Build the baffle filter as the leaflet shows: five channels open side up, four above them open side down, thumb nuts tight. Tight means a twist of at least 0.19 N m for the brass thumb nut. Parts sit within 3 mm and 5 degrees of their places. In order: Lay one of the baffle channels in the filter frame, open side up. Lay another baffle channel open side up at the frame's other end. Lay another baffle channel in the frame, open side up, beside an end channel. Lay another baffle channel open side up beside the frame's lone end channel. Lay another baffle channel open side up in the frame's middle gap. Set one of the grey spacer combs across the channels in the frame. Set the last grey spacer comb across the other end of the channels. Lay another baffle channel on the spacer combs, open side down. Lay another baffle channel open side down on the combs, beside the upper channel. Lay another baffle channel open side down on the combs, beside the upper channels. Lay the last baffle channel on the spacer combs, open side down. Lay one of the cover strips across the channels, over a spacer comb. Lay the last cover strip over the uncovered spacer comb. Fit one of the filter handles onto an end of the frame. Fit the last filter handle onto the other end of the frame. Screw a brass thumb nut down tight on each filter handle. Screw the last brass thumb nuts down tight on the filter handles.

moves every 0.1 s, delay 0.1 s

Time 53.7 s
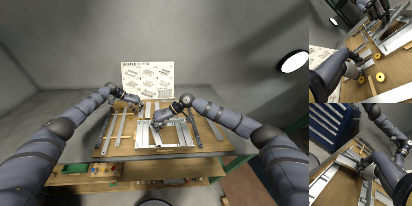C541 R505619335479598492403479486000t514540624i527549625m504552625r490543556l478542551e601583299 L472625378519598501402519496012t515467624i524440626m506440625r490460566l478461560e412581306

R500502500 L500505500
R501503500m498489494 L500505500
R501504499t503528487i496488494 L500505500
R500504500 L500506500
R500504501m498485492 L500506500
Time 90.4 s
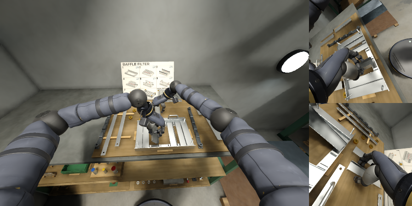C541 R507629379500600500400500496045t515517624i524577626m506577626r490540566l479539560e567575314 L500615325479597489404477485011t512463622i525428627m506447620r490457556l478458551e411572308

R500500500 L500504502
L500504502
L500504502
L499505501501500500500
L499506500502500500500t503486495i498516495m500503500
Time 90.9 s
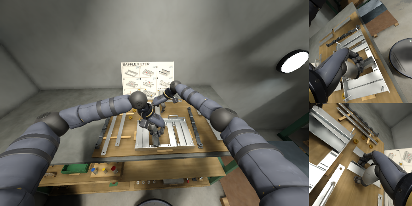C541 R507630379500600500400500496045t515517624i524577626m506577626r490540566l479539560e567575314 L500617326479597490404477485000t516451618i522444623m506445621r490457556l478458551e411574308

L500506498502500500500m500505499
L501505497503500500500t499511506i502498502m500497504r500503510l501502509
L500503498t499509506i501500502m500498504
Lt499507505m500499504
Lt500500502i500503501m500503501r500500503
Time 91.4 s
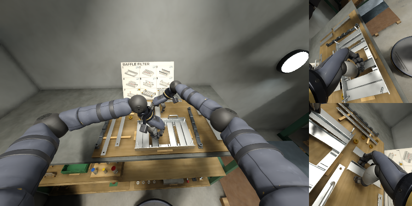C541 R507629379500600500400500496045t515517624i524577626m506577626r490540566l479539560e567575315 L500619325479597493404478484001t515460624i524444625m506444625r490460565l479461559e410575307

Lt500497500i500505500m500505500
L500501500t500496499i500503499m500502499
L500502500501500500500t501485495i498507497m500507497r500500498l500500498
L500504499t503475489i497511495m499511494r500500497
L500505499l501500497
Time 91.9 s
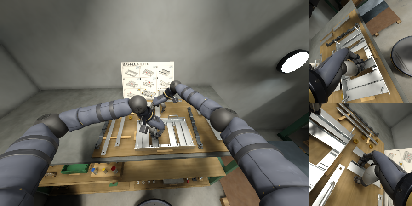C541 R507629379500600500400500496045t515517624i524577626m506577626r490540566l479539560e567575314 L500620325479598494404478484000t515454624i523448625m506448625r490460564l478461558e410575307

L500505500t502487494i499507497m500506497r500500497l501499497
L500505500t501498499i500502500m501500500r500500497
L500505500t500501500i500501500m501499501l500500498
L500505500r500499497l500500498
L500504500i500501499r500499498
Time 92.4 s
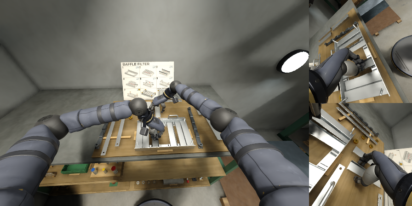C541 R507629379500600500400500496045t515517624i524577626m506577626r490540566l479539560e567575314 L500623325479598494404478484000t515456624i524447626m506447625r490460560l479460555e410576307

Lt500498499m500501499r500499499
L500501500r500499501
Ll500500501
Lr500500501
L500499500i499502500
L500497500
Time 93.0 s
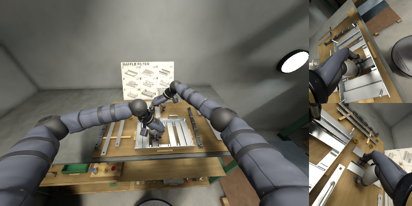C541 R507629379500600500400500496045t515517624i524577626m506577626r490540566l479539560e567575314 L500624325479598494404478484000t515456623i524447625m506447625r490459560l478460555e410577307

L500494500t500497499
L500492499i499502499
L500491499
L500491500
L500493500
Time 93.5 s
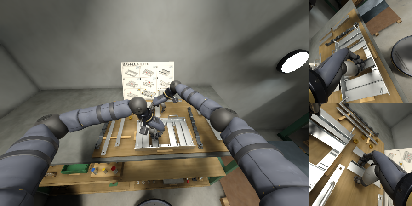C541 R507629379500600500400500496045t515517624i524577626m506577626r490540566l479539560e567575314 L500620325479598494404478484000t515456624i524448625m506447625r490459560l478460555e410575307

L501495500
hold
L500499500
hold
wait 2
L499498500500500499500
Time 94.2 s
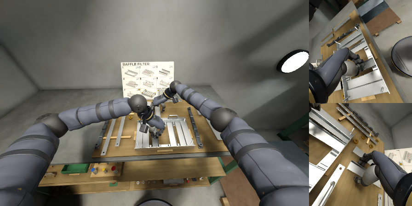C541 R507629379500600500400500496045t515517624i524577626m506577626r490540566l479539560e567575314 L500618325479598494404478484000t515456624i523447625m506447625r490459560l478460555e410574307

L498496500499501497500
L498495500499501496500
L497495501499500496500
L498495500499500496500
L498495500499500495500
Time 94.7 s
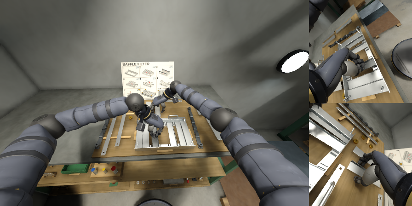C541 R507629379500600500400500496045t515517624i524577626m506577626r490540566l479539560e567575314 L499616325484599493402484485000t515456624i523447625m506447625r490459560l478460555e407575306

L498495501499501495500
L498495500499501496500
L498496500499500496500
L497495500500500496500
L497495500500500496500
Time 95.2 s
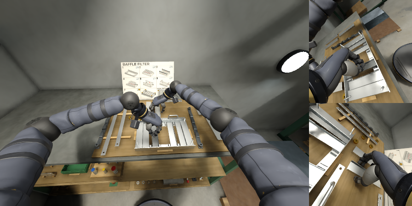C541 R507630379500600500400500496045t515517624i524577626m506577626r490540566l479539560e567575314 L499614325493599491401492486000t515456624i523447625m506447625r490459560l478460555e403576303

L498495500499501496500
L498496501499501496500
L498496501499500495500
L498496500499500495500
L498496500499501496500
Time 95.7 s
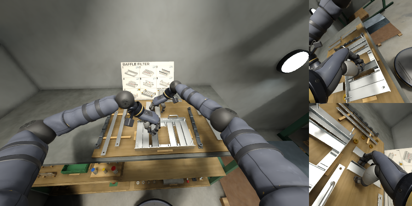C541 R507630379500600500400500496045t515517624i524577626m506577626r490540566l479539560e567575314 L498611326501600490401500487000t515456624i523447625m506447625r490459560l478460555e400577301

hold
L500502500
L500504499
L500505499
L500504501
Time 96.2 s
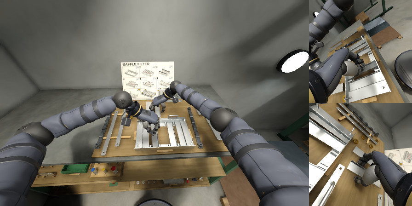C541 R507630379500600500400500496045t515517624i524577626m506577626r490540566l479539560e567575314 L497611326503599490401502488000t515456624i523447625m506447625r490459560l478460555e400578300

L500504502
L500504501
L500505500501500500500
L500505499502500500500
L500505498502500500500
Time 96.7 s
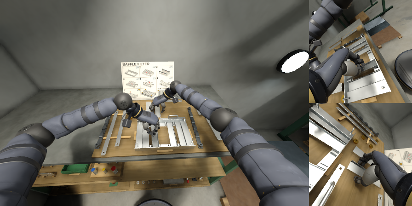C541 R507630379500600500400500496045t515517624i524577626m506577626r490540566l479539560e567575314 L497614326503599490401502488000t515456624i523447625m506447625r490459560l478460555e399579299

L500505497502500500500
L500506498503500500500
L500506498
L500506499501500500500
L500505500
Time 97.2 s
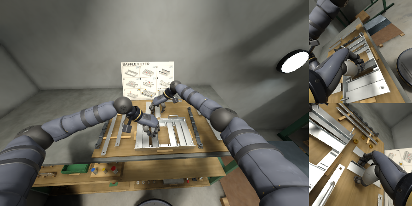C541 R507629379500600500400500496045t515517624i524577626m506577626r490540566l479539560e567575314 L497617325503600494401503488000t515456624i523447625m506447625r490459560l478460555e399581298

L500505500
L500505500
L500506500
L500505500
L500503500
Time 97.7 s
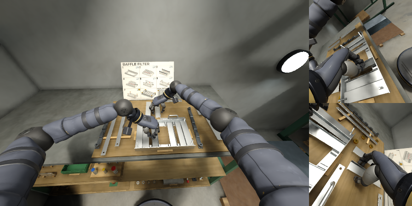C541 R507629379500600500400500496045t515517624i524577626m506577626r490540566l479539560e567575314 L497620325503600494401503488000t515456624i523447625m506447625r490459560l478460555e399582298

hold
hold
hold
L500498500
L500497500
L500496500
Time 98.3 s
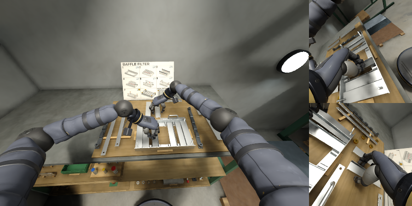C541 R507629379500600500400500496045t515517624i524577626m506577626r490540566l479539560e567575314 L497620325503600494401503488000t515456624i523447625m506447625r490459560l478460555e399582298

L500495499
L500495499
L500497500
L500499500
hold
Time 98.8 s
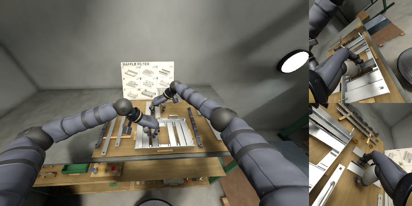C541 R507629379500600500400500496045t515517624i524577626m506577626r490540566l479539560e567575314 L497618325503600495401503488000t515456624i523447625m506447625r490459560l478460555e399581298

hold
L500499500
L500496501498500500500e501494503
L500494502497501501500
L500494503497501501500
L501495502497501501500
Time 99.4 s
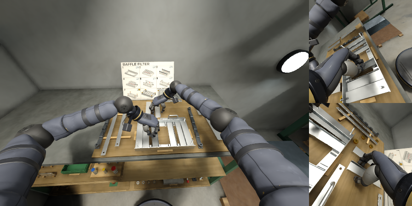C541 R507630379500600500400500496045t515517624i524577626m506577626r490540566l479539560e567575314 L497616326502600491401501489000t515456624i523447625m506447625r490459560l478460555e400579300

L501494502497501501500
L500494502497500501500
L500494502497500501500
L500495502497501501500
L500495502497501501500
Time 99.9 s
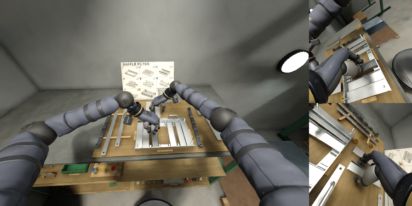C541 R507630379500600500400500496045t515517624i524577626m506577626r490540566l479539560e567575314 L497613327500599485401499490000t515456624i523447625m506447625r490459560l478460555e402578302

L500495502497501501500
L500495503497501501500
L501495502498501501500
L500498501
L500502500499500500500
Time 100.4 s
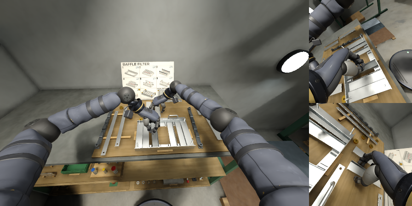C541 R507630379500600500400500496045t515517624i524577626m506577626r490540566l479539560e567575314 L497611328498598481400497492000t515456624i523447625m506447625r490459560l478460555e404577303

L500504500
L500505500
L500504501
L500504502
L500504501
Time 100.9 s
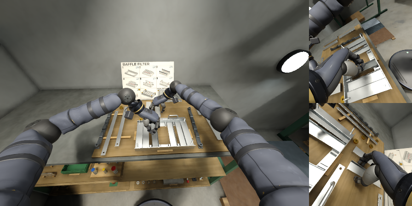C541 R507630379500600500400500496045t515517624i524577626m506577626r490540566l479539560e567575314 L497613328499598480400497492000t515456624i523447625m506447625r490459560l478460555e404578303

L500505500501500500500
L500505499502500500500
L500505498503500500500
L500505497503500500500
L500506497502500500500
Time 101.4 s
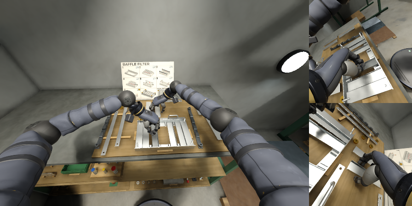C541 R507630379500600500400500496045t515517624i524577626m506577626r490540566l479539560e567575314 L497616328499599484400497492000t515456624i523447625m506447625r490459560l478460555e403579302

L500506499502500500500
L500505500
L500505500
L500505500
L500505500
